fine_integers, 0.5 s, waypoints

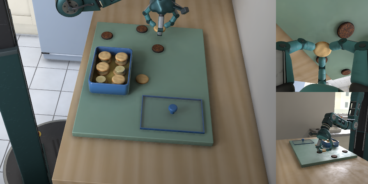R 449 -31 962, 0 0 -100, -99 -12 1, 38, tips 0 -27 136, 24 14 136, -24 14 136. Base. Camera -48 -1098 1829, 26 65 -72, 94 -33 4
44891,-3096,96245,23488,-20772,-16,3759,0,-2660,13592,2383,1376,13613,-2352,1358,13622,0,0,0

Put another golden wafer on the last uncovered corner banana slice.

28183,-14497,98836,17595,-24855,-189,2281,0,-2460,13492,2043,1160,13408,-2002,1208,13421,-3,1,-1
